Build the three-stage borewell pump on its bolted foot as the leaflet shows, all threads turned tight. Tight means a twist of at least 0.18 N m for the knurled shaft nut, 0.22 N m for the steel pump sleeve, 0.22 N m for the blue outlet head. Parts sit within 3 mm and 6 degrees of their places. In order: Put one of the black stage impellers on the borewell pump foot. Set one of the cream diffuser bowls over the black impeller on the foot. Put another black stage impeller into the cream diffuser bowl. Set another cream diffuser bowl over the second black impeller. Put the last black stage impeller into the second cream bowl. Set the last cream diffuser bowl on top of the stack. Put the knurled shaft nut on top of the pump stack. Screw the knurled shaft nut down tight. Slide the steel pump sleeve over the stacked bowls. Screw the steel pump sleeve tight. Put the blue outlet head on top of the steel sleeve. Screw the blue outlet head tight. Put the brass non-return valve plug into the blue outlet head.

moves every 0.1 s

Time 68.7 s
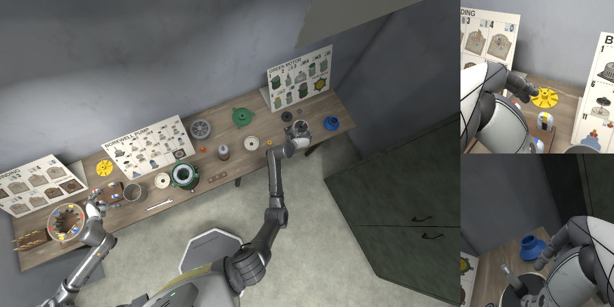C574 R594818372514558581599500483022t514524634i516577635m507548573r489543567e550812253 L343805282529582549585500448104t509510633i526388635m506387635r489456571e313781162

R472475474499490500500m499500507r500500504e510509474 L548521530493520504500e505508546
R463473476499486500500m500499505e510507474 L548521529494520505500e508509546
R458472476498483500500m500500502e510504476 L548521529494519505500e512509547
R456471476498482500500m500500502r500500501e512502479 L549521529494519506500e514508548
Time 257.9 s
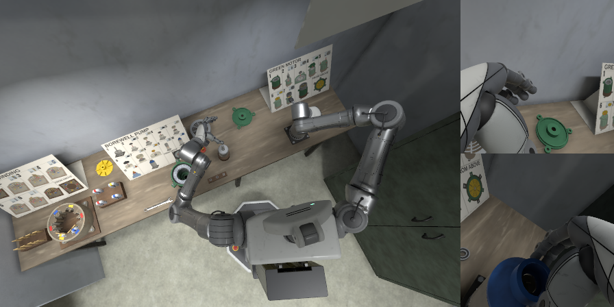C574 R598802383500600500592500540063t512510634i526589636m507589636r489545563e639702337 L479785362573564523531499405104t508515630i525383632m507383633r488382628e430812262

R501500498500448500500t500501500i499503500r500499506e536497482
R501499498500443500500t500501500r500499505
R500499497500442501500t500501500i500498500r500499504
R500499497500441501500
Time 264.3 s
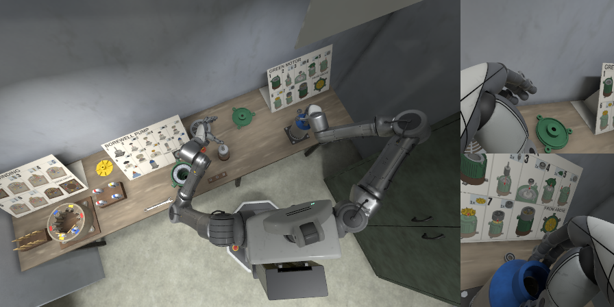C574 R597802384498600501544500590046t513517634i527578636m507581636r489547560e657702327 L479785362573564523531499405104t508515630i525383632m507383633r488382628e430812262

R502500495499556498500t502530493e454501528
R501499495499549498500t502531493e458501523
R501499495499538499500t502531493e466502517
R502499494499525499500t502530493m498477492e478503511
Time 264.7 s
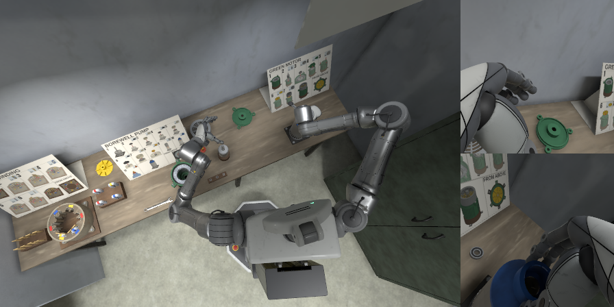C574 R597802384499600502587500548046t513517634i530576636m508582636r489547560e642702335 L479785362573564523531499405104t508515630i525383632m507383633r488382628e430812262

Rt502530493
Rt502531492i494486496m499479493
Rt502531492
Rt502529493i495486496m498480494
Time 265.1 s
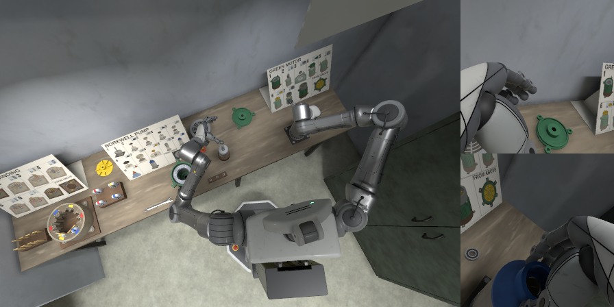C574 R597802385499600501590500544045t513518634i530576636m508583636r489547560e640702336 L479785362573564523531499405104t508515630i525383632m507383633r488382628e430812261

Rt501514498i497493499m499490498
Rt500499500i500499500m500499500
Rt500499500i499500500m500499500
R503500493t500499500i499500500m500499500
Rt500499500i498499500m500500499
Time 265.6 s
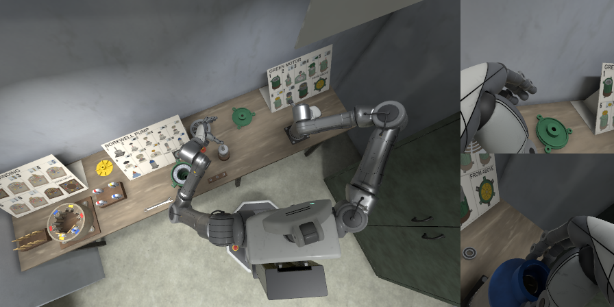C574 R598802383500600501590500543050t513516634i531580636m508584637r489547560e640702336 L479785362573564523531500405104t508515630i525383632m507383633r488382628e430812261

Rt500499500i499498499m500501499
Rt499495500i498502499m500505500r500499501
Rt499493500i497509499m499507500r500498505
Rt499493500i497513499m499508500r500499506
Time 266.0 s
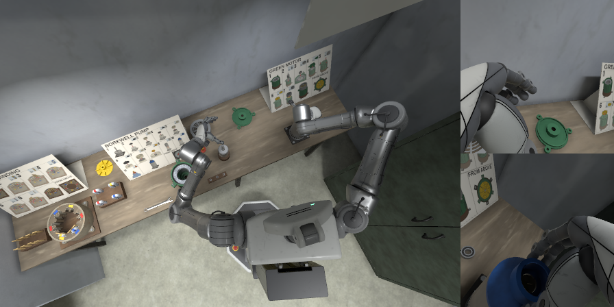C574 R598803383500600500590500543058t512512634i530584635m508588636r489545561e640702336 L480785362573564523531499405104t508515630i525383632m507383633r488382628e430812262

R500499499500500500500t500497500i495511499m499504499r500500507
Rt500501500i497504500r500499506
Ri498499500
Ri500498501r500499503e504509501
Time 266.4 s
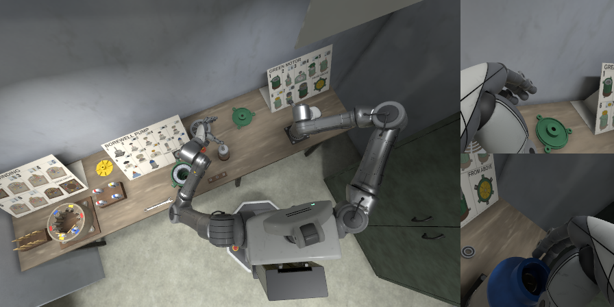C574 R598802383500600500590500543066t512510634i526593635m507592635r489544570e640702336 L479785362573564523531500405104t508515630i525383632m507383633r488382628e430812262

Re513522501
Re518533501
Re519536500
Re516538500
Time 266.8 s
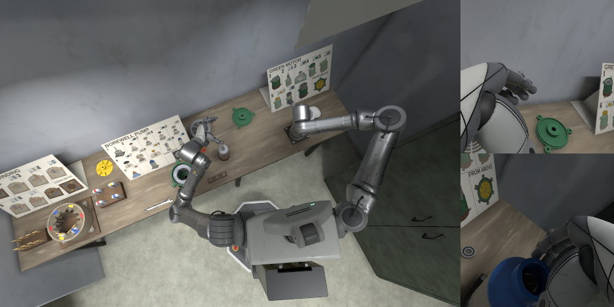C574 R598802383500600500590500543065t512510634i526592636m507592635r489544571e646713336 L479785362573564523531499405104t508515630i525383632m507383633r488382628e430812262

R501496499e512528499
R501488499e506506498
R501478498
R505471496
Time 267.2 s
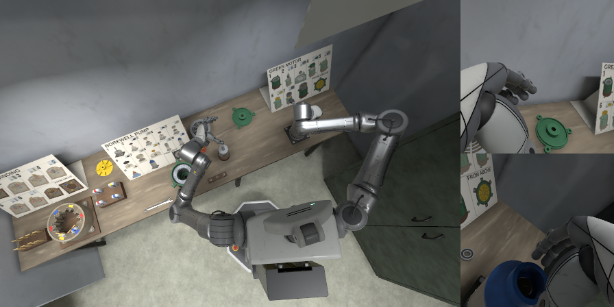C574 R598798383500600501590500543065t512510634i526592636m507592635r489544571e650717335 L480785362573564523531499405104t508515630i525383632m507383633r488382628e430812262

R514473492501500501500
R530482489502500501500
R544493486503499501500
R554504484503499502500e543499466
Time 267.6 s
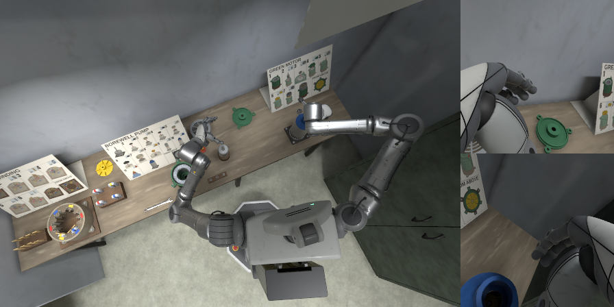C574 R608790379499600503590500543065t512510634i526592636m507592635r489544571e661713327 L479785362573564523531499405104t508515630i525383632m507383633r488382628e430812262

R558511484503499502500e546507461
R558515485503500502500
R558516485504500501500
R556516483504500501500
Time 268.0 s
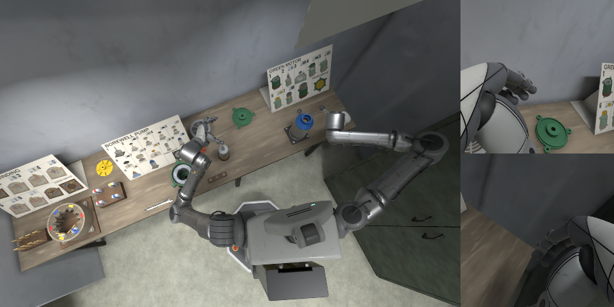C574 R632796373496600508590500544065t512510634i526592636m507592635r489544571e680716309 L480785362573564523531500405104t508515630i525383632m507383633r488382628e430812262

R554517480504499502500
R550520475504499502500
R546524470504499502500
R539527464505499503500e519500455
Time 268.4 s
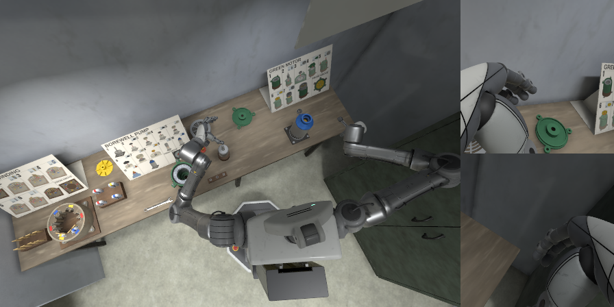C574 R653805363493599513589500545065t512510634i526592636m507592635r489544571e692718289 L480785362573564523531500405104t508515630i525383632m507383633r488382628e430812262

R532528460508499504500e516498456
R524529454512498506500
R516526455513498507500
R507517468509498506500
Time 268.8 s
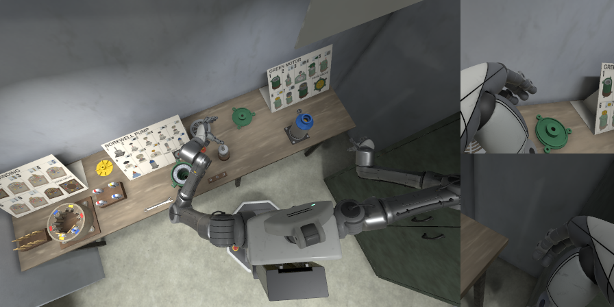C574 R664816347486595527588499548065t512510634i526592636m507592635r489544571e697717270 L480785362573564523531500405104t508515630i525383632m507383633r488382628e430812262

R501508484505499504500
R499504494503499502500
R499503495502500501500
R500503493502500501500
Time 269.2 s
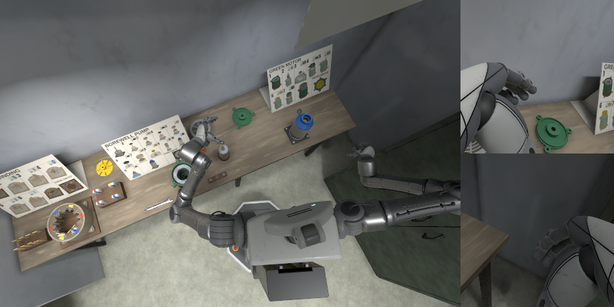C574 R664819342483593532587500549065t512510634i526592636m507592635r489544571e698717266 L480785362573564523531499405104t508515630i525383632m507383633r488382628e430812262

R500502492502500502500
R500502492503499502500
R500502493
R500503493502499501500
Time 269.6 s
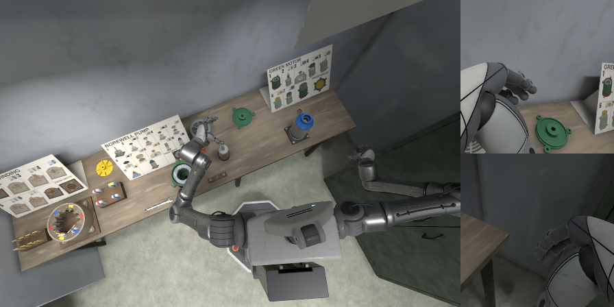C574 R664821340480592535587500549065t512510634i526592636m507592635r489544571e698717265 L480785362573564523531500405104t508515630i525383632m507383633r488382628e430812262

R500503493502500501500
R500503493503500502500
R500503493503499502500e502504493
R500503493502499502500e503507489
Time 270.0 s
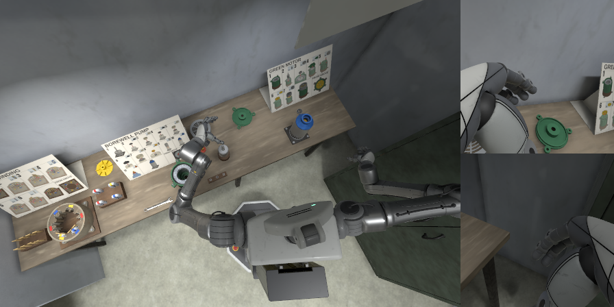C574 R664822338478590538586500550065t512510634i526592636m507592635r489544571e699717263 L480785362573564523531499405104t508515630i525383632m507383633r488382628e430812262

R501503492502500501500e504509487
R499503493502499501500e504510487
R497504493502499502500e504513486
R498503493503499502500e504512484
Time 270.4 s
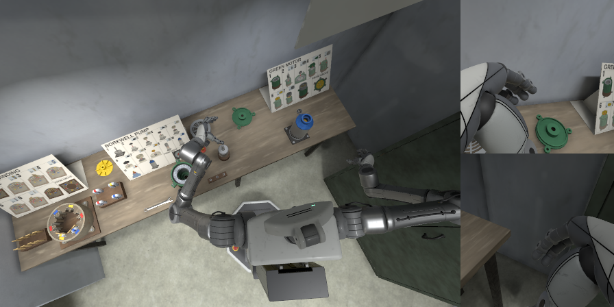C574 R664824335476589540586501551065t512510634i526592636m507592635r489544571e700721257 L480785362573564523531500405104t508515630i525383632m507383633r488382628e430812262

R501502491503500501500e504514479
R502504488504500502500e504519472
R502506485505499503500e504521466
R503507484506499503500e502522466
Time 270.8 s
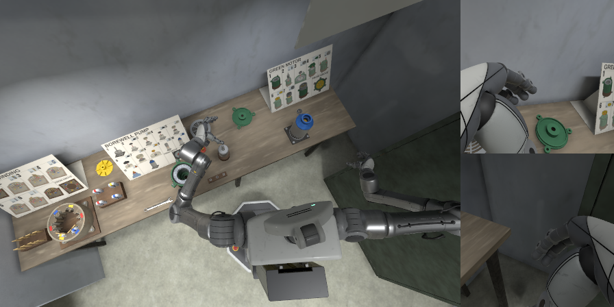C574 R664826331473586544585501552065t512510634i526592636m507592635r489544571e701728247 L480785362573564523531500405104t508515630i525383632m507383633r488382628e430812262

R502507483506499503500e501521465
R501508484506499504500e499524461
R501508484506499504500e497525460
R501508483506499504500e494526459
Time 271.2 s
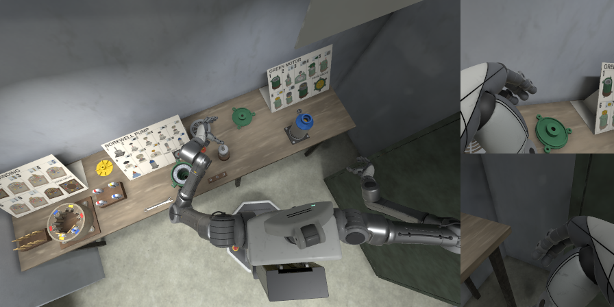C574 R665829325468580550585501553065t512510634i526592636m507592635r489544571e701737231 L480785362573564523531499405104t508515630i525383632m507383633r488382628e430812262

R501511478508498505500e486537439
R502516470511498507500e470555414
R504518465512498508500e450566402
R503516469511498507500e440564415
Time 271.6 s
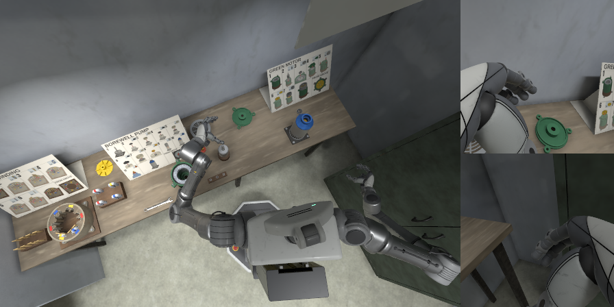C574 R666835315460570559583500556065t512510634i526592636m507592635r489544571e689756201 L480785362573564523531499405104t508515630i525383632m507383633r488382628e430812262

R502512478508498505500e443553440
R500507489e465531469
hold
hold
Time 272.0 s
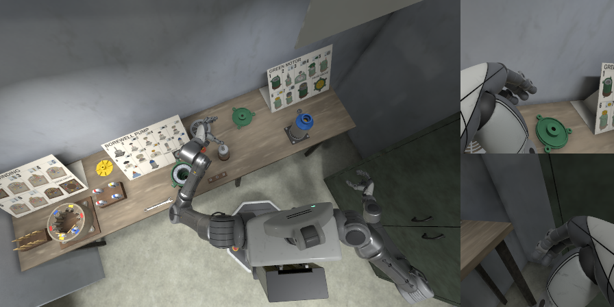C574 R666838309456564563582500557065t512510634i526592636m507592635r489544571e674770185 L480785362573564523531499405104t508515630i525383632m507383633r488382628e430812262

hold
hold
hold
R498498499
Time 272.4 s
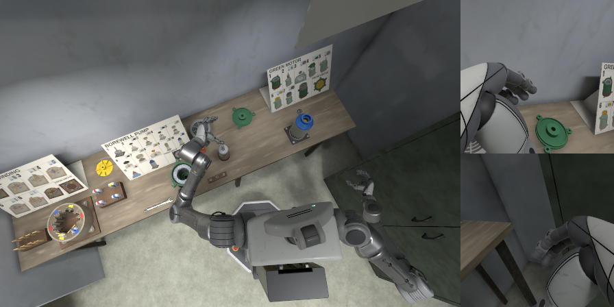C574 R666838309456564563582500557065t512510634i526592636m507592635r489544571e674770185 L480785362573564523531500405104t508515630i525383632m507383633r488382628e430812262

R498498500
R499499500
hold
hold
hold
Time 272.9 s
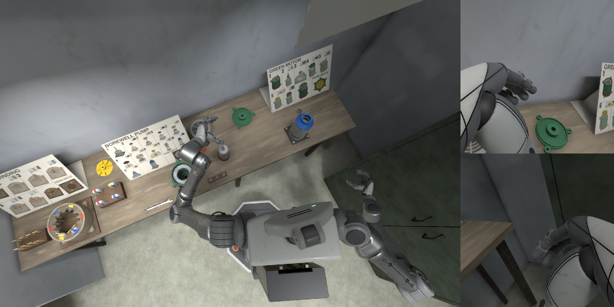C574 R666838309456564563582500557065t512510634i526592636m507592635r489544571e674770185 L480785362573564523531500405104t508515630i525383632m507383633r488382628e430812262

B500502506
B499506520
B497510538
B496514554
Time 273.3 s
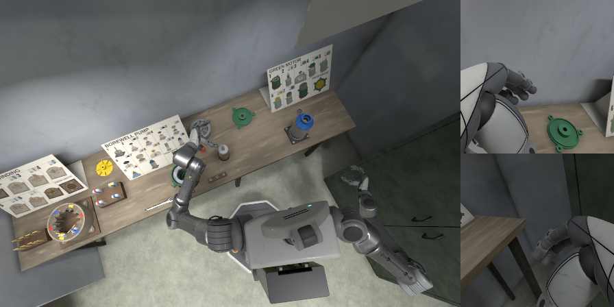C574 R657838317451564560578500563065t512510634i526592636m507592635r489544571e674770192 L468785356571565528538499407104t508515630i525383632m507383633r488382628e426812255

B496517564
B496519567
B496517563
B496515553
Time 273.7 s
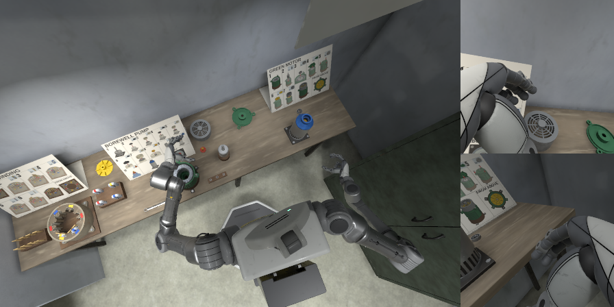C574 R630837333442564550565500576065t512510634i526592636m507592635r489544571e671770213 L437785336565564541554499416104t508515630i525383632m507383633r488382628e416812230

B497511539
B499506521
hold
hold
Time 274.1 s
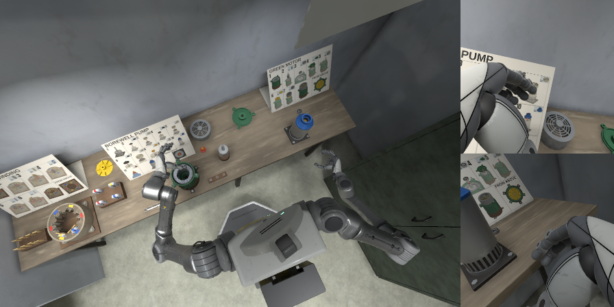C574 R623837337439564546560500580065t512510634i526592636m507592635r489544571e669770222 L430785329562564545558500419104t508515630i525383632m507383633r488382628e413812219

hold
hold
hold
hold
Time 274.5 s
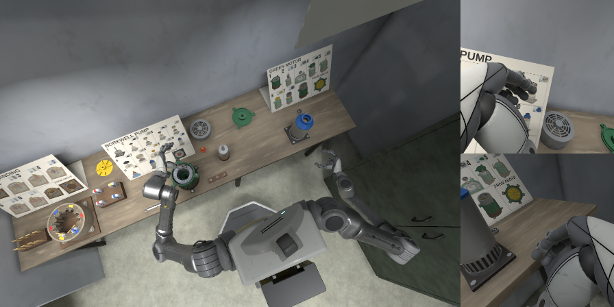C574 R623838337439564546561500580065t512510634i526592636m507592635r489544571e669770222 L430785330562564544558500419104t508515630i525383632m507383633r488382628e413812220

hold
hold
hold
Rt499497501i498504501m499492498
Rt498490501i495511501m498475486
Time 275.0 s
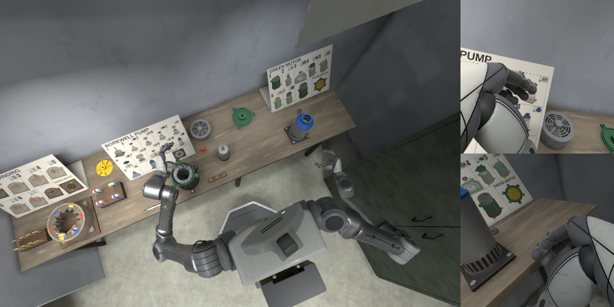C574 R623838337439564546561500580066t512510634i526593636m507590635r489544571e669770221 L430785330562564544558500419104t508515630i525383632m507383633r488382628e413812220

Rt498484500i494516500m499459463
Rt497484499i493515498m500465455
Rm501481465
Rt499495499
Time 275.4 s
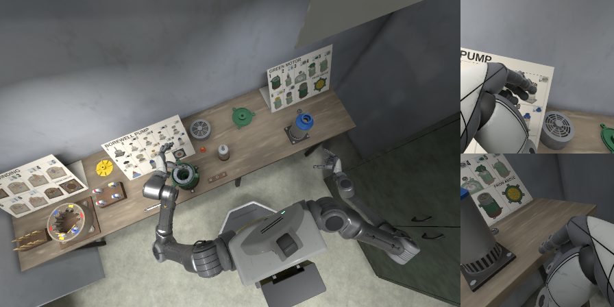C574 R623838337439564547561500580071t509492634i518610635m506548590r489544571e669770221 L430785330562564544558500419104t508515630i525383632m507383633r488382628e413812220

Ri499502499m501498493
Rm501500494
R499497502t500502501i499498501 L498499499500499500500
R497490509500499500500t501505500i500495500e509491515 L492499499500494500500
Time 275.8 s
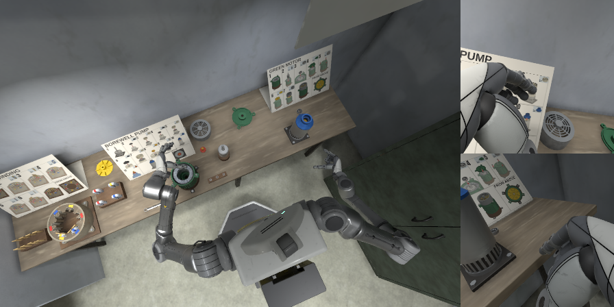C574 R623837337439564546561500580071t509490633i517609635m507547581r489544571e669770222 L430785330562564545559499419104t508515630i525383632m507383633r488382628e413812220

R494482519500498499500t501509501i499492500e515485527 L483499499500488500500
R491472531499497498500t502510501i500490500e519479541 L474500499500481500500
R489464540499496498500t501507500i500490500e519476550 L467500500500476500500
R487459545499495498500t501505499i500490500e516475554 L462500500500472500500
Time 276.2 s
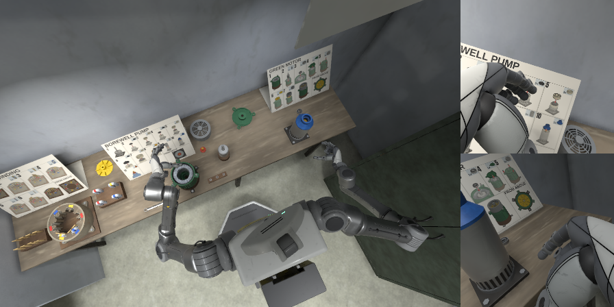C574 R620827349438565543557500582055t510501635i516598636m507547580r489544571e677762237 L419785330550564558577499436104t508515630i525383632m507383633r488382628e417815221

R486458546499495498500t501506499i500490500e512476552 L460500501500471501500
R484458545499495497500t502509500i500489500e508477551 L463500500500473501500
R482460543499496497500t502510500i500489500e505472554 L468499500500476501500
R478462539499496497500t502511500i500489500e502462557 L476499500500482501500
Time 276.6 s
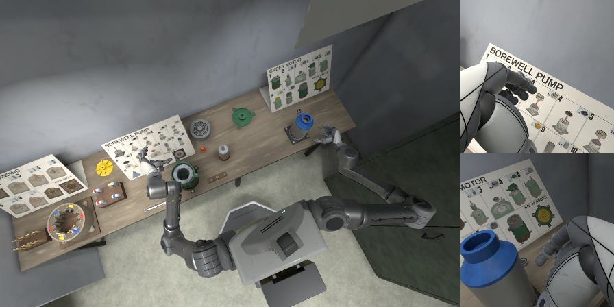C574 R614810368437568537551500586039t512510634i516584636m507547580r489544571e681751259 L403785332524564572595500468104t508515630i525383632m507383633r488382628e421818227

R473465534498495497500t502510500i500489500e497458558 L485500500500488500500
R468468529498495496500t502509500i500494500e492458556 L492500499500494500500
R463471525499495496500t501508500i500494500e488460554
R460475519499495496500t501508500e484467550
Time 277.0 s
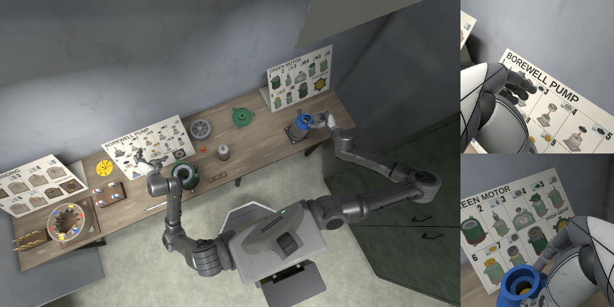C574 R601798381438572530544501590023t514521634i516576636m507547580r489544571e678734282 L399785332516565575598500479104t508515630i525383632m507383633r488382628e423818230

R457478515499495496500t500502500i500497499e484487543
R455482510499495495500t500507499i501490498m500500499r500500499e488511535
R452485506499495495500t500501500i500499500m499500500r500499500e487531535
R446488503498494495500t501503500e481541540
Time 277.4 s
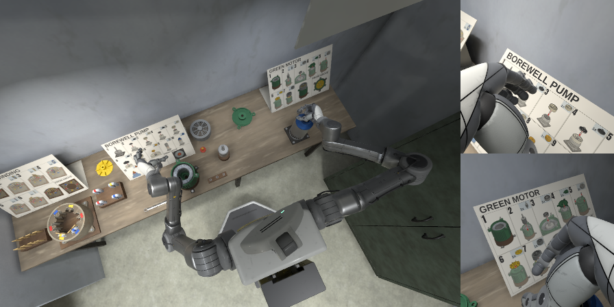C574 R583791387441577524538500593013t515528634i517567635m507547579r489544571e673736298 L399785332516565575598500479104t508515630i525383632m507383633r488382628e423818230

R439489500498494495500t500506499i500497499e473545547
R435492498498494495500t500499500i500502500e464544552
R434494497499494494500t500501500e457541553 L499500499
R435496496499495494500t500499501i499504501e450537552 L499499499501500500500
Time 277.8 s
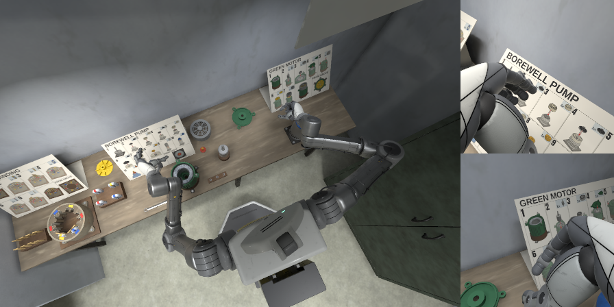C574 R557789387445582517530500595013t515529634i517570635m506547580r489543571e660754318 L399785332516565575598500479104t508515630i525383632m507383633r488382628e423818230

R436499493499496495500e445533548
R437503491499496495500e441529544
R438506490499497495500e437526539
R438509489499497495500e434523534
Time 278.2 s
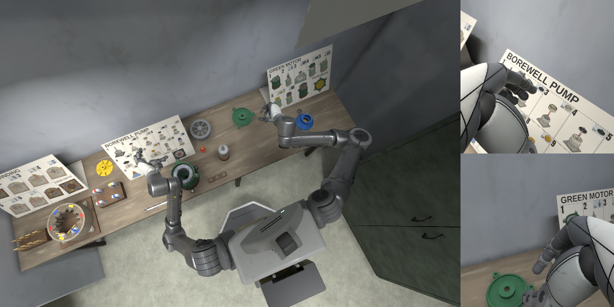C574 R531791384451586513525500597013t515530634i516571635m506547580r489543571e636766337 L399785332516564575598500479104t508515630i525383632m507383633r488382628e423818230

R438512488499498495500e433520528
R439514487499498495500e432517523
R439515486499499495500e432515518
R440516485499499495500e432512513
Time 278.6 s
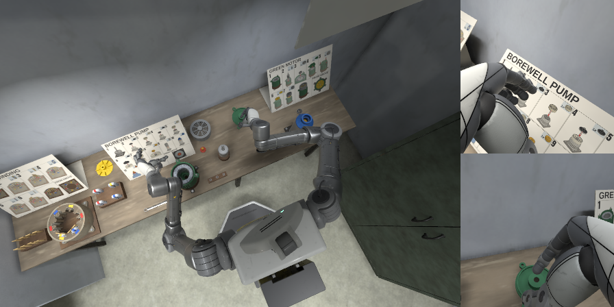C574 R506797380457590510522500598013t515530634i516571635m506547580r489543571e608773348 L398785332516564575598500479104t508515630i525383632m507383633r488382628e423818229

R441516485499499495500e433509508
R443519483499498495500e436508503
R446522481499497495500e441508498
R450526477500496495500e447509494
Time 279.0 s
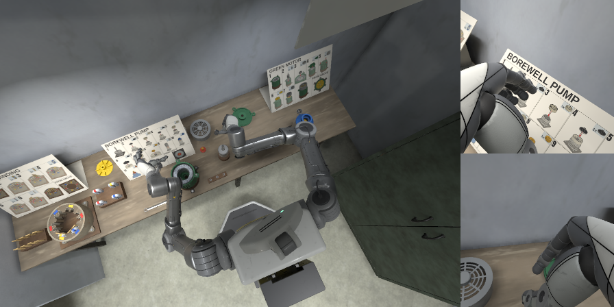C574 R481805373464593507519500598013t515530634i516571635m506547580r489543571e581777350 L398785332516564575598500479104t508515630i525383632m507383633r488382628e423818229

R455529473500495496500e452510490
R460532471499495496500e459512487
R465532471499495496500e464512486 L502498499
R473527475500495497500e472510488
